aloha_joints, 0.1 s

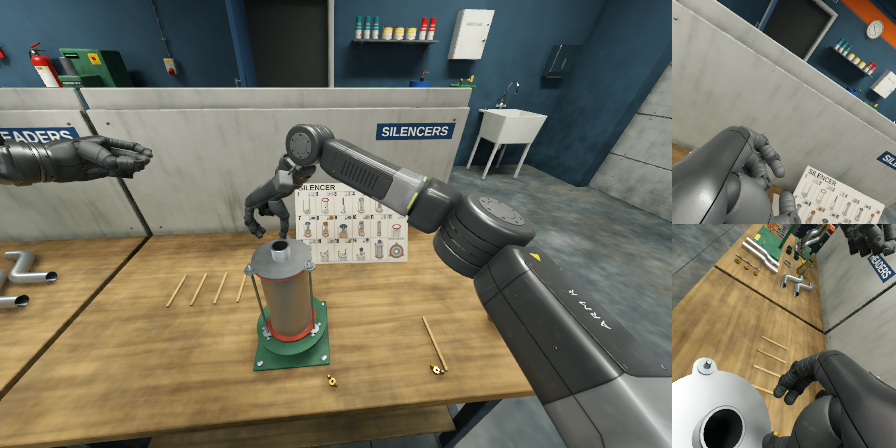R joints 98 5 -75 61 98 -71 -20, 546 104 313, 1 -1 -100, 25 97 0, 37, tips 14 18 125, 24 69 125, 7 70 125, -10 40 66, -22 39 59. L joints 61 45 -6 89 76 -72 61, 591 313 469, 32 -88 -34, -94 -34 0, 7, tips 18 -31 107, 18 -63 108, 7 -44 74, -10 -40 66, -22 -39 59. Torso joints 279. Base. Head -5 31. Camera 109 -5 627, 82 -8 -56, -9 -100 1
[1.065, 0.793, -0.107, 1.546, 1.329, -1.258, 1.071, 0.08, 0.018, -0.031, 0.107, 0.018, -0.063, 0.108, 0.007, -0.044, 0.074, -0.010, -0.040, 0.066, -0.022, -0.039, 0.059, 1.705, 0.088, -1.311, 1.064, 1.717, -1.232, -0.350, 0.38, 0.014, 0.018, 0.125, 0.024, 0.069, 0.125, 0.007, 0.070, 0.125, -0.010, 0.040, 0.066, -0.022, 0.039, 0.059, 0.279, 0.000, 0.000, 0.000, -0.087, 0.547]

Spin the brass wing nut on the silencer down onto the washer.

[1.065, 0.793, -0.106, 1.546, 1.329, -1.258, 1.071, 0.08, 0.017, -0.031, 0.107, 0.019, -0.064, 0.108, 0.007, -0.044, 0.074, -0.010, -0.040, 0.066, -0.021, -0.040, 0.059, 1.706, 0.084, -1.311, 1.060, 1.717, -1.230, -0.351, 0.21, 0.017, 0.026, 0.124, 0.024, 0.068, 0.125, 0.007, 0.070, 0.125, -0.010, 0.040, 0.066, -0.021, 0.039, 0.060, 0.279, 0.000, 0.000, 0.000, -0.086, 0.547]
